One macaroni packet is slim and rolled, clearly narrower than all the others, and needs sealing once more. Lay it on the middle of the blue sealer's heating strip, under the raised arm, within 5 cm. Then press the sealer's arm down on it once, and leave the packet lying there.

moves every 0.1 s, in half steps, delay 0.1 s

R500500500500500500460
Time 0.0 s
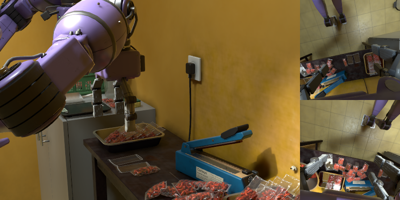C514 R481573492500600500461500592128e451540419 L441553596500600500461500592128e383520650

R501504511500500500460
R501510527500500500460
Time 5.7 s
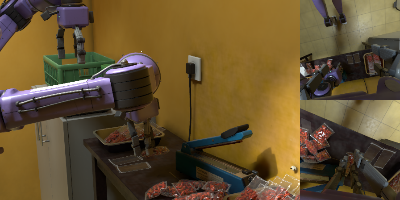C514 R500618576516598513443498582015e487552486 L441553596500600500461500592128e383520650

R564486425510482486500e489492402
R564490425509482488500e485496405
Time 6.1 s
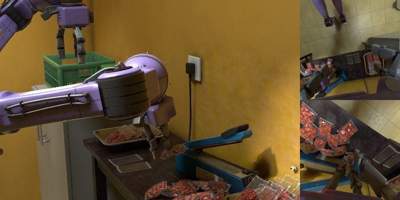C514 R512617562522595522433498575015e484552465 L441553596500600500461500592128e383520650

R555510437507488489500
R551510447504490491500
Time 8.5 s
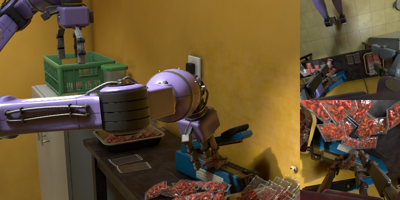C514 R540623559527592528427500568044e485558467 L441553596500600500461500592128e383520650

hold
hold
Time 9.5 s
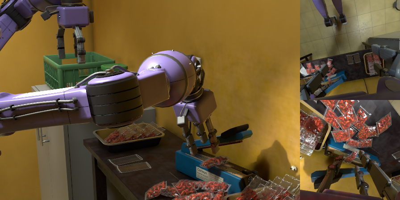C514 R537603548527592529427500568044e480549456 L441554596500600500461500592128e383521650

R526414486
R541424508
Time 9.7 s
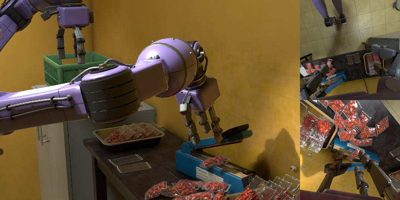C514 R540594545527592529427500568044e480546456 L441553596500600500461500592128e383520650

R556450533
R565480545e521490580
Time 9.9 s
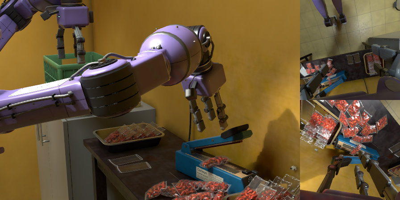C514 R545585546526592529427499568034e482545463 L441553596500600500461500592128e383520650

R563500545
R556506539
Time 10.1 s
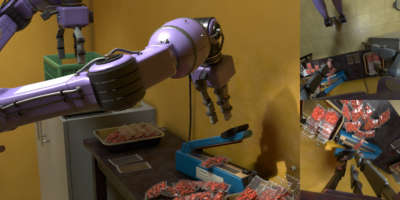C514 R553584553526592529427499568010e484544472 L441553596500600500461500592128e383520650

R542510529
R528508519
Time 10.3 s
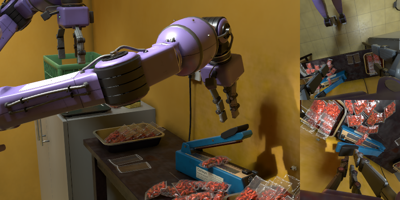C514 R557585555525592529427499568010e485545479 L441553596500600500461500592128e383520650

R515504508
hold
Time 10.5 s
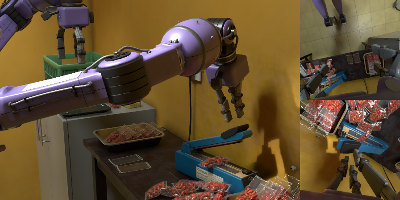C514 R560586557526592529427499568010e485546481 L441553596500600500461500592128e383520650

R500500500
hold
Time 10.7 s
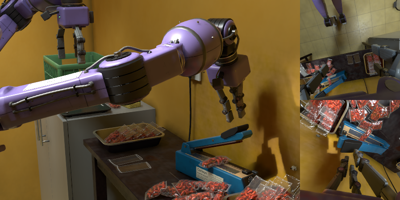C514 R560586557526592529427500568010e485546481 L441553596500600500461500592128e383520650

R502504500
R506514493
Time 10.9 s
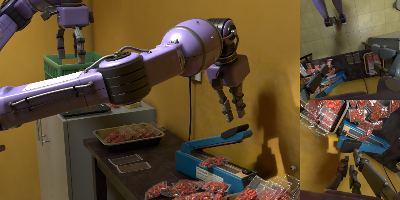C514 R560586557527592529427500568010e485546481 L441553596500600500461500592128e383520650

R509526488
R513538483
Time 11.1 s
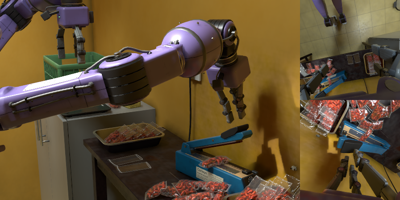C514 R561588556527592529427500568010e485547480 L441553596500600500461500592128e383520650

R513548481
R513554481
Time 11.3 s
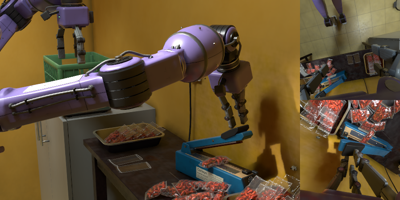C514 R562592554527592529427500568010e486550478 L441553596500600500461500592128e383520650

R510556484
R507550487e501518488
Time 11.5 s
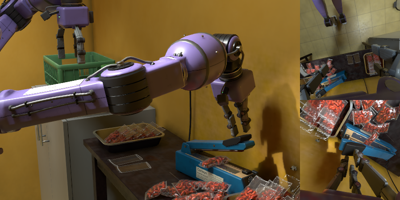C514 R563600552527592529427500568010e486553477 L441553596500600500461500592128e383520650

R506544491e500512492
R504536493
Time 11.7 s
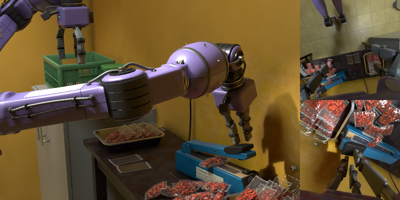C514 R564603551527592529427500568010e486554476 L441553596500600500461500592128e383520650

R503530495
R503524497
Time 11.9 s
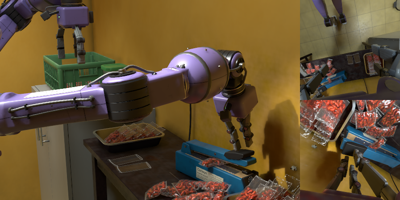C514 R564607551527592529427500568010e486555475 L441553596500600500461500592128e383520650

R500520498
hold
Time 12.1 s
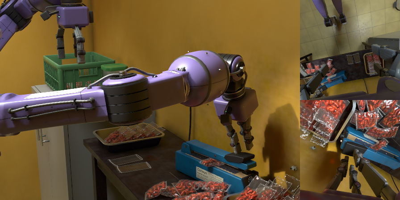C514 R564608551527592529427500568010e486556475 L441553596500600500461500592128e383520650

hold
hold
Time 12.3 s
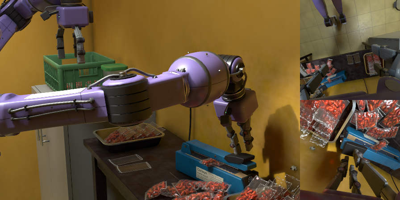C514 R564608551527592529427500568010e486556475 L441553596500600500461500592128e383520650

hold
hold
